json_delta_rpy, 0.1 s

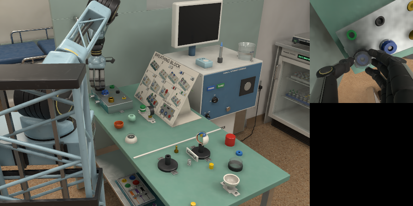R 896 -38 93, 1 0 -100, -100 0 -1, 47, tips 0 -33 176, 30 27 177, 0 37 179, -30 23 176. Base. Camera -779 -287 790, 89 -4 -45, -5 -100 0

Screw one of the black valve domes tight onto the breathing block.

{"arm": {"position": {"x": -0.1, "y": 0.4, "z": -1.4}, "grip": 0.21}}
